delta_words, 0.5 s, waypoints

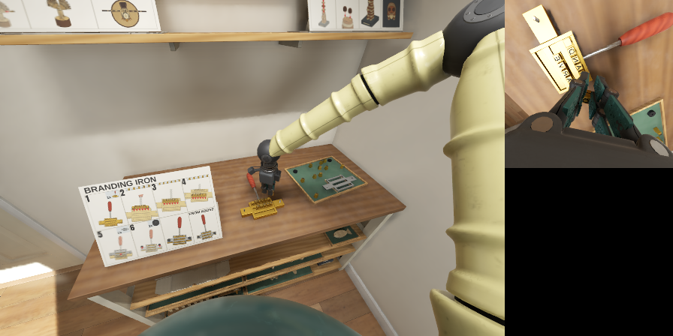R 73 567 529, 5 99 13, 38 -14 92, 12. Base. Camera 663, 0 64 77, 100 0 0

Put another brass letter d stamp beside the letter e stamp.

R left 73 down 9 near 57 tipaway 2 ccw 37 close 12 B500500500
